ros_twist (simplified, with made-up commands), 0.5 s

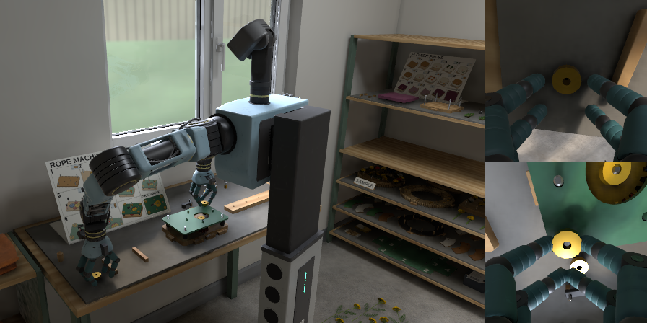R 366 -92 79, 0 0 -100, 36 93 0, 22, tips 19 -18 130, 19 20 131, -19 6 126, -19 -5 126. L 309 436 29, 0 0 -100, -2 -100 0, 41, tips 18 29 131, 19 -29 131, -19 -29 131, -19 29 131. Base. Camera -686 1075 820, 56 -76 -34, -79 -61 4

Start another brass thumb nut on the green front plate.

right_twist: {linear: {x: 0.000, y: 0.000, z: 0.000}, angular: {x: 0.00, y: 0.00, z: 0.00}}
right_gripper: {position: 0.007}
right_thumb: {thumb_x: 0.000, thumb_y: 0.000, thumb_z: 0.000}
right_index: {index_x: 0.000, index_y: 0.000, index_z: 0.000}
right_middle: {middle_x: 0.000, middle_y: 0.000, middle_z: 0.000}
right_ring: {ring_x: 0.000, ring_y: 0.000, ring_z: 0.000}
left_twist: {linear: {x: -0.001, y: 0.000, z: -0.004}, angular: {x: 0.00, y: 0.00, z: 0.00}}
left_gripper: {position: 0.019}
left_thumb: {thumb_x: 0.000, thumb_y: -0.022, thumb_z: 0.000}
left_index: {index_x: 0.000, index_y: 0.024, index_z: 0.000}
left_middle: {middle_x: 0.000, middle_y: 0.022, middle_z: 0.000}
left_ring: {ring_x: 0.000, ring_y: -0.023, ring_z: 0.000}
cmd_vel: {linear: {x: 0.000, y: 0.000}, angular: {z: 0.000}}
